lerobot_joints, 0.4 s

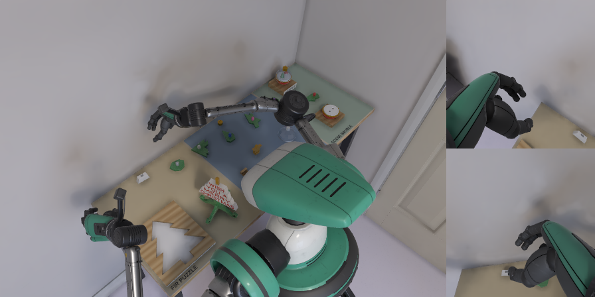R joints 120 19 -85 87 64 -71 109, 627 83 296, 24 56 -79, 92 -40 0, 40, tips 15 19 124, 24 74 126, 7 74 125, -10 40 66, -22 39 59. L joints -28 76 72 134 66 -77 100, 482 369 283, 58 -41 -70, -58 -81 0, 40, tips 15 -19 124, 24 -74 125, 7 -74 125, -10 -40 66, -21 -39 60. Torso joints 173. Base. Camera -139 472 1235, 46 -43 -78, -68 -73 0
{"right_j1.pos": 119.8, "right_j2.pos": 18.8, "right_j3.pos": -85.2, "right_j4.pos": 86.7, "right_j5.pos": 64.4, "right_j6.pos": -71.4, "right_j7.pos": 109.5, "right_grip.pos": 42, "right_thumb_x.pos": 15.4, "right_thumb_y.pos": 19.1, "right_thumb_z.pos": 124.3, "right_index_x.pos": 23.7, "right_index_y.pos": 74.3, "right_index_z.pos": 125.5, "right_middle_x.pos": 6.5, "right_middle_y.pos": 74.3, "right_middle_z.pos": 124.9, "right_ring_x.pos": -9.8, "right_ring_y.pos": 40.2, "right_ring_z.pos": 65.6, "right_little_x.pos": -21.5, "right_little_y.pos": 39.4, "right_little_z.pos": 59.4, "left_j1.pos": -28.3, "left_j2.pos": 76.3, "left_j3.pos": 71.8, "left_j4.pos": 133.7, "left_j5.pos": 65.8, "left_j6.pos": -76.9, "left_j7.pos": 100.0, "left_grip.pos": 42, "left_thumb_x.pos": 14.9, "left_thumb_y.pos": -19.1, "left_thumb_z.pos": 124.5, "left_index_x.pos": 23.9, "left_index_y.pos": -74.4, "left_index_z.pos": 125.4, "left_middle_x.pos": 6.5, "left_middle_y.pos": -73.9, "left_middle_z.pos": 124.8, "left_ring_x.pos": -9.8, "left_ring_y.pos": -39.8, "left_ring_z.pos": 66.0, "left_little_x.pos": -21.4, "left_little_y.pos": -38.8, "left_little_z.pos": 60.0, "t1.pos": 173.1, "forward.pos": 0.0, "left.pos": 0.0, "turn_left.pos": 0.0}

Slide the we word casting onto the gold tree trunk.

{"right_j1.pos": 114.5, "right_j2.pos": 22.1, "right_j3.pos": -90.5, "right_j4.pos": 97.9, "right_j5.pos": 55.6, "right_j6.pos": -69.3, "right_j7.pos": 120.2, "right_grip.pos": 42, "right_thumb_x.pos": 15.5, "right_thumb_y.pos": 19.2, "right_thumb_z.pos": 124.3, "right_index_x.pos": 23.6, "right_index_y.pos": 74.3, "right_index_z.pos": 125.5, "right_middle_x.pos": 6.5, "right_middle_y.pos": 74.4, "right_middle_z.pos": 124.9, "right_ring_x.pos": -9.9, "right_ring_y.pos": 40.1, "right_ring_z.pos": 65.5, "right_little_x.pos": -20.9, "right_little_y.pos": 39.4, "right_little_z.pos": 58.8, "left_j1.pos": -28.3, "left_j2.pos": 76.3, "left_j3.pos": 71.7, "left_j4.pos": 133.6, "left_j5.pos": 65.8, "left_j6.pos": -76.8, "left_j7.pos": 100.0, "left_grip.pos": 41, "left_thumb_x.pos": 15.2, "left_thumb_y.pos": -19.4, "left_thumb_z.pos": 124.6, "left_index_x.pos": 23.5, "left_index_y.pos": -74.6, "left_index_z.pos": 125.1, "left_middle_x.pos": 6.6, "left_middle_y.pos": -73.6, "left_middle_z.pos": 124.8, "left_ring_x.pos": -9.8, "left_ring_y.pos": -39.8, "left_ring_z.pos": 65.7, "left_little_x.pos": -21.1, "left_little_y.pos": -38.8, "left_little_z.pos": 60.0, "t1.pos": 172.9, "forward.pos": -0.2, "left.pos": 0.1, "turn_left.pos": 0.0}
